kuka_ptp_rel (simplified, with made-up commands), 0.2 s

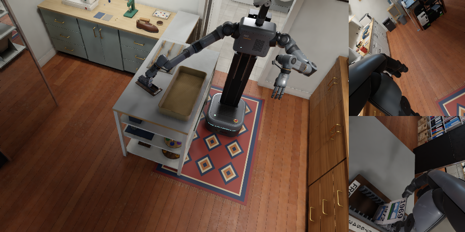R joints 18 49 10 60 17 -63 6, 508 -739 122, -25 -27 -93, 84 -53 -7, 29, tips 17 14 123, 26 76 125, 6 44 70, -13 41 62. L joints 45 60 -23 124 54 -96 52, 571 207 380, 0 0 -100, -100 0 0, 96, tips 17 13 122, 29 -106 123, 6 -107 125, -18 -107 121. Torso joints 734. Base. Camera 1910 -187 1583, -59 -13 -79, -29 96 6

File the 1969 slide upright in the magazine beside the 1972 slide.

R: PTP_REL {A1 0.27, A2 -0.07, A3 -0.11, A4 -0.39, A5 -0.05, A6 0.10, A7 0.15}
R: GRIP(14.9)
L: PTP_REL {A1 0.05, A2 -0.06, A3 -0.09, A4 -0.20, A5 -0.03, A6 0.08, A7 -0.09}
